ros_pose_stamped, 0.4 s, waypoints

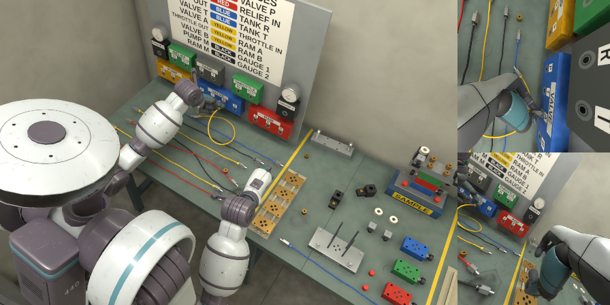R 567 -203 948, 43 0 -90, 90 0 43, 18, tips 24 31 133, 25 86 135, 8 55 93. L 844 175 900, 70 -53 -48, 12 -57 81, 0, tips 20 -46 152, 24 -74 155, 9 -56 79. Base. Camera -71 -464 2067, 50 32 -80, 56 -83 2
right_pose: {position: {x: 0.5674, y: -0.2033, z: 0.9477}, orientation: {x: 0.691, y: 0.689, z: 0.156, w: 0.156}}
right_gripper: {position: 0.0185}
right_thumb: {thumb_x: 0.0243, thumb_y: 0.0312, thumb_z: 0.1331}
right_index: {index_x: 0.0254, index_y: 0.0857, index_z: 0.1355}
right_middle: {middle_x: 0.0084, middle_y: 0.0545, middle_z: 0.0927}
left_pose: {position: {x: 0.8438, y: 0.1748, z: 0.8998}, orientation: {x: 0.829, y: 0.225, z: 0.312, w: 0.407}}
left_gripper: {position: 0.0000}
left_thumb: {thumb_x: 0.0195, thumb_y: -0.0459, thumb_z: 0.1517}
left_index: {index_x: 0.0238, index_y: -0.0742, index_z: 0.1547}
left_middle: {middle_x: 0.0088, middle_y: -0.0562, middle_z: 0.0788}
base: {forward: 0.0000, left: 0.0000, turn_left: 0.000}

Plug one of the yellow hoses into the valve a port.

right_pose: {position: {x: 0.5687, y: -0.2036, z: 0.9469}, orientation: {x: 0.690, y: 0.690, z: 0.155, w: 0.156}}
right_gripper: {position: 0.0189}
right_thumb: {thumb_x: 0.0239, thumb_y: 0.0304, thumb_z: 0.1331}
right_index: {index_x: 0.0256, index_y: 0.0850, index_z: 0.1354}
right_middle: {middle_x: 0.0084, middle_y: 0.0546, middle_z: 0.0922}
left_pose: {position: {x: 0.8601, y: 0.1705, z: 0.9018}, orientation: {x: 0.828, y: 0.223, z: 0.313, w: 0.408}}
left_thumb: {thumb_x: 0.0275, thumb_y: -0.0903, thumb_z: 0.1276}
left_index: {index_x: 0.0338, index_y: -0.0275, index_z: 0.1277}
left_middle: {middle_x: 0.0087, middle_y: -0.0562, middle_z: 0.0782}
base: {forward: 0.0001, left: -0.0001, turn_left: 0.000}
